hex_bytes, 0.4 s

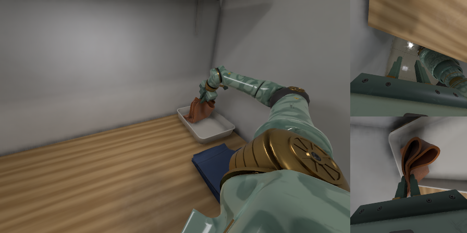R 161 367 688, -20 87 45, 33 49 -80, 9. L -464 380 -189, 0 100 1, 86 -1 51, 35. Base. Head -54 35. Camera 1319, 0 58 81, 100 0 0

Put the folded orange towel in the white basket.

7E597485D800800800F4E800800800800800800AF1800800800800800
